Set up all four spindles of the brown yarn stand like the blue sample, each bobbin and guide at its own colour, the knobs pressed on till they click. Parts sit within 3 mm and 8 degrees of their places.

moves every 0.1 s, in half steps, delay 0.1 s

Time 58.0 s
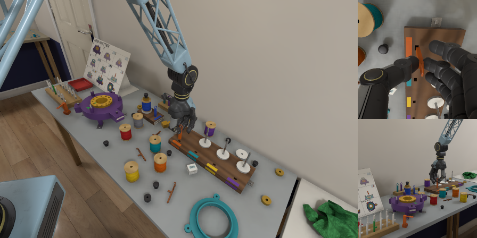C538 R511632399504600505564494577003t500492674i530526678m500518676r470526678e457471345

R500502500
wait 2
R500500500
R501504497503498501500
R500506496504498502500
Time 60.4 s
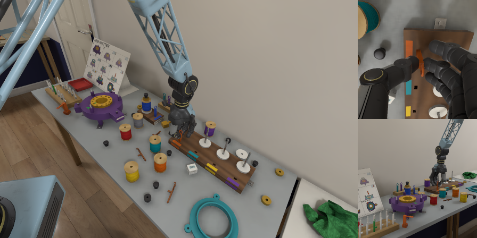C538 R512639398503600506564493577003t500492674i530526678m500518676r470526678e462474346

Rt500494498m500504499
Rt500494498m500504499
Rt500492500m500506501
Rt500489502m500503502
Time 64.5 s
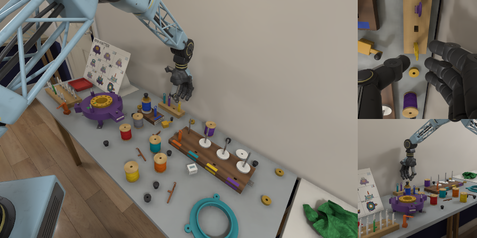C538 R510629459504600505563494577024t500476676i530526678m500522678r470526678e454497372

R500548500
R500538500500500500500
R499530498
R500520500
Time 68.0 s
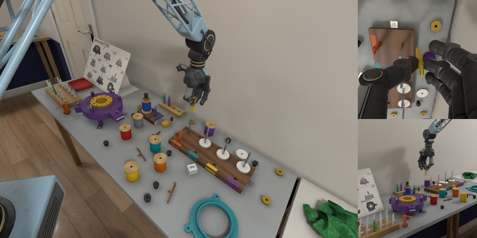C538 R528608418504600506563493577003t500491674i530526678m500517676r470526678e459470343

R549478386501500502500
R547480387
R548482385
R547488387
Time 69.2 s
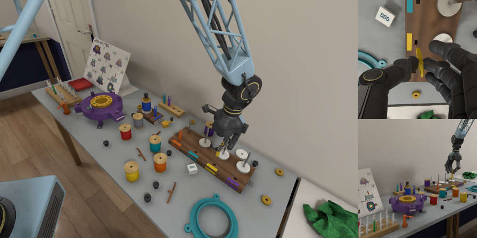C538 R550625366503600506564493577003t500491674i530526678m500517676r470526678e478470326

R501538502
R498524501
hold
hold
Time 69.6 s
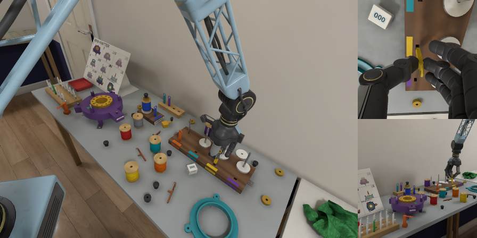C538 R550632366503600506564493577003t500491674i530526678m500517676r470526678e481473328

hold
R500500500
hold
R501504502
R501508502
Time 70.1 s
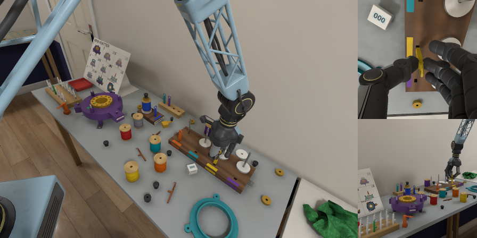C538 R550633366503600506564493577003t500491674i530526678m500517676r470526678e481474328

R501510502
R501510502
R500508500
R498510501
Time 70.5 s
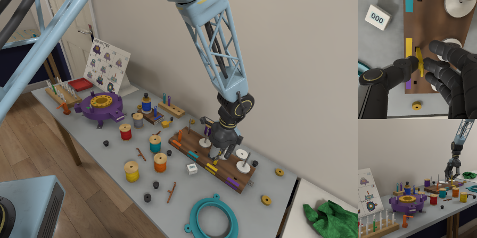C538 R550635366503600506564493577003t500491674i530526678m500517676r470526678e482475329

R499510498
R500510500
R500510500
R500510500
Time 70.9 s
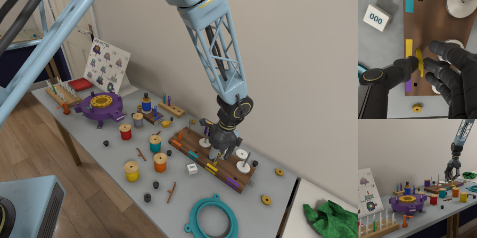C538 R550637366503600506564493577003t500491674i530526678m500517676r470526678e483476329

R499510498
R500510500
R500510500
R500510500
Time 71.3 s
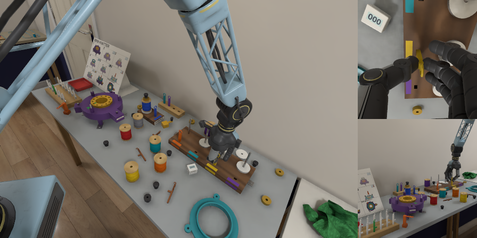C538 R550639366503600506564493577003t500491674i530526678m500517676r470526678e484477330

hold
hold
R500500500
hold
hold
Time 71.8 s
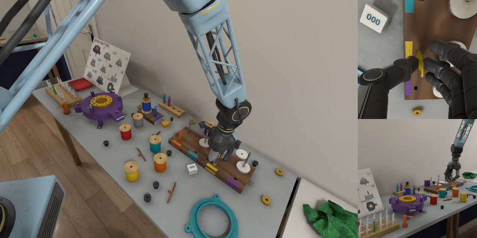C538 R550640366503600507564493577003t500491674i530526678m500517676r470526678e485477330

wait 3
Rt500491500m500505499
Rt500493499m500504499
Rt500494498m500504499
Rt500491500m500506501
Rt500489502m500503502
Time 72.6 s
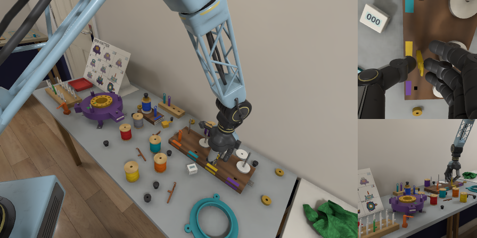C538 R550640366503600506564493577012t500486673i530526678m500521675r470526678e485478330

Rm500500502
Rt500494502
Rm500499501
Rt500499501m500500502
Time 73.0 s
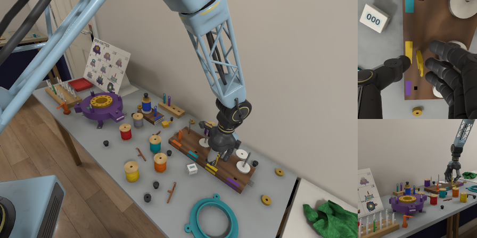C538 R550640366503600506564493577024t500476675i530526678m500522677r470526678e485478330

Rm500500501
hold
hold
hold
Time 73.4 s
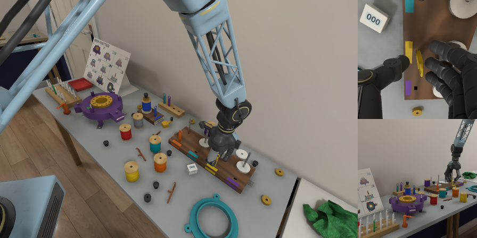C538 R550640366503600507564493577025t500475676i530526678m500523678r470526678e485478330

hold
hold
hold
hold
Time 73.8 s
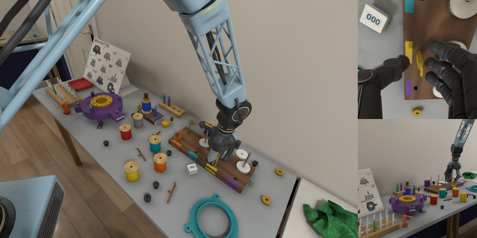C538 R550640366503600507564493577025t500475676i530526678m500523678r470526678e485478330

hold
hold
hold
hold
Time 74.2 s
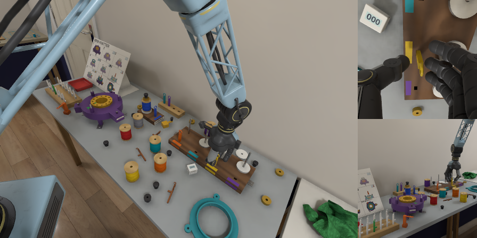C538 R550640366503600506564493577025t500475676i530526678m500523678r470526678e485478330

R500486500
R498470504
R493442511
R484424524
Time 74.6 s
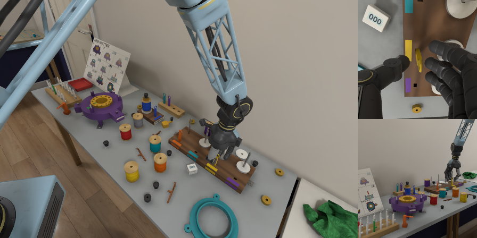C538 R549636367503600507564493577025t500475676i530526678m500523678r470526678e483476329

R471416551497500499500
R457424574
R448446597
R441466606
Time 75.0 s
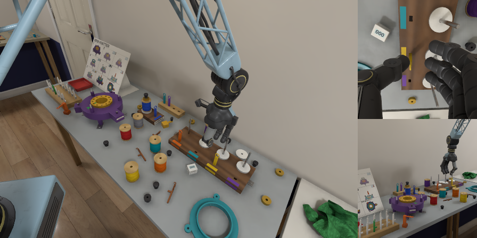C538 R542619380504600505564493577025t500475676i530526678m500523678r470526678e469468332

R437486611
R436496612
R438498612
R440498611
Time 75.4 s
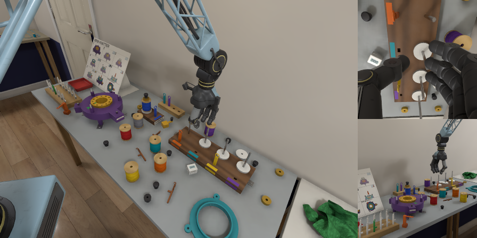C538 R531617400504600505564494577025t500475676i530526678m500523678r470526678e463469339

R438498612
R437500611
R437498611500500500500
R437498611
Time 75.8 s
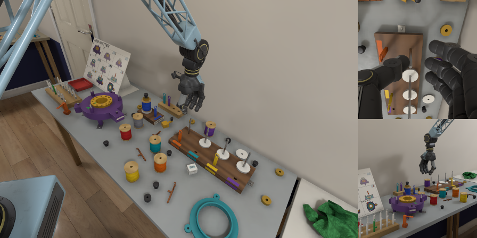C538 R517617426504600504564494577025t500475676i530526678m500523678r470526678e454476353

R438498612
R438498612
R438498612
R438498612
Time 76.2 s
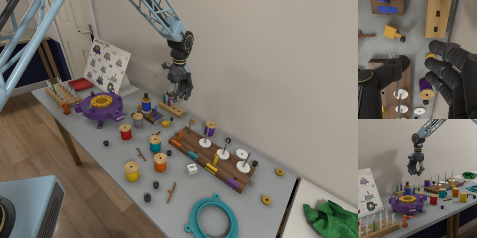C538 R504616449504600504564495577025t500475676i530526678m500523678r470526678e447484364

R439500609
R440502607500500500500
R447510595
R454522581
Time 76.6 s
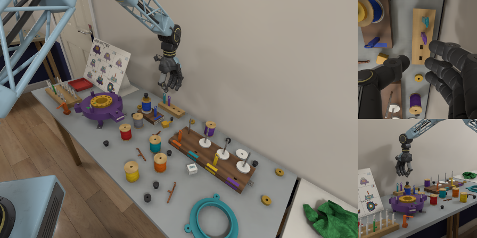C538 R492617470504600503564495577025t500475676i530526678m500523678r470526678e442496375

R470536554
R483544532
R492538514
R499524506
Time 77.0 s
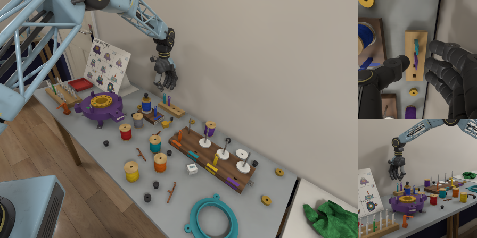C538 R488625478504600503564495577025t500475676i530526678m500523678r470526678e441505381

R500510500
hold
hold
hold
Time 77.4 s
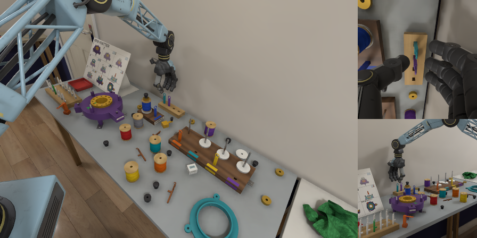C538 R488626478504600504564495577025t500475676i530526678m500523678r470526678e441505381

hold
R499506498
R499514498
R499528498
R499536498
